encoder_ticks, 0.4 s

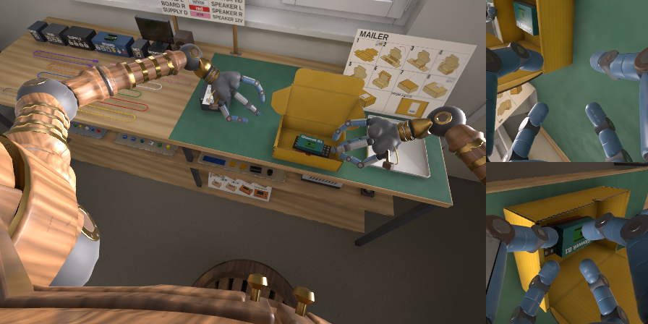R joints 67 62 -94 99 103 -68 -20, 640 -187 864, -1 72 -69, 71 49 51, 45, tips 0 -28 175, 37 0 179, 0 37 179, -32 5 176. L joints 53 72 -99 84 122 -58 -31, 726 151 874, 0 -77 -64, -71 45 -54, 79, tips 0 50 179, 50 0 179, 0 -49 178, -49 0 179. Torso joints 310. Base. Camera 99 18 1539, 50 14 -85, 26 -97 0
2807,2752,980,3175,3215,1277,1818,45,0,-28,175,37,0,179,0,37,179,-32,5,176,2656,2870,919,3003,3437,1392,1701,79,0,50,179,50,0,179,0,-49,178,-49,0,179,310,0,0,2048

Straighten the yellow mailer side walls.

2805,2745,975,3166,3211,1280,1807,62,0,-45,181,38,0,179,0,37,179,-42,-2,180,2616,2872,915,3009,3425,1431,1735,80,0,50,179,50,0,179,0,-49,178,-49,0,179,309,0,0,2048
